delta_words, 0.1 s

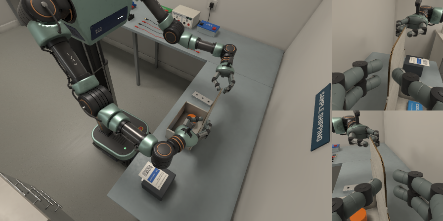R 194 585 376, 71 17 69, 70 -2 -71, 13, tips 0 -16 145, 12 15 147, -12 15 147. L 308 584 568, -27 17 -95, -96 2 28, 12, tips 0 14 145, 12 -14 147, -12 -16 146. Base. Camera 882, 6 81 59, 100 -7 0

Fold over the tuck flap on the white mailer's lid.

R right 8 away 18 tipnear 4 ccw 1 tipright 4 close 7t500503500i500496500m500496500 L left 12 near 16 tipnear 1 cw 1 tipright 6 close 6t500497500i500504500m500503500 B500500500
